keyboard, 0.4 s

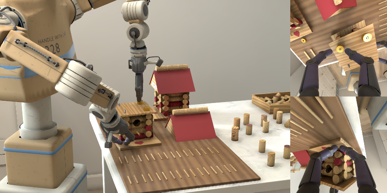R -83 622 1535, 20 75 63, -95 1 30, 3, tips 0 -10 146, 0 10 146. L -25 503 1686, 1 100 1, -9 1 -100, 33, tips 0 25 146, 0 -24 147. Base. Camera 658, 0 29 96, 100 1 0

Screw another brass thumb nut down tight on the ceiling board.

R> z3 L> r1 w54 i4 q13 l7 x1
